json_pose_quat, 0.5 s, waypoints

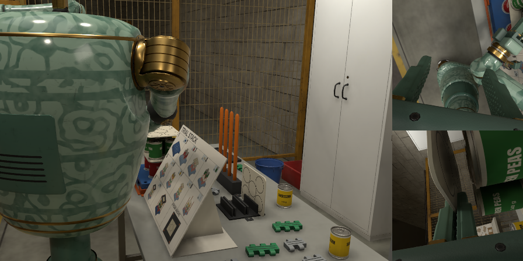R 586 -10 209, 93 -38 0, 0 0 -100, 2. L 438 180 445, 21 0 -98, 4 -100 0, 66. Base. Camera -782 -475 563, 95 19 -23, 20 -98 1
{"right": {"position": [0.586, -0.010, 0.209], "rotation": [0.396, -0.393, 0.586, -0.587], "gripper": 0.002}, "left": {"position": [0.438, 0.180, 0.445], "rotation": [0.001, 0.994, 0.018, 0.107], "gripper": 0.066}, "base": [0.000, 0.000, 0.000]}

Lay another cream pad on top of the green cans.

{"right": {"position": [0.587, -0.012, 0.190], "rotation": [0.393, -0.392, 0.585, -0.592], "gripper": 0.000}}
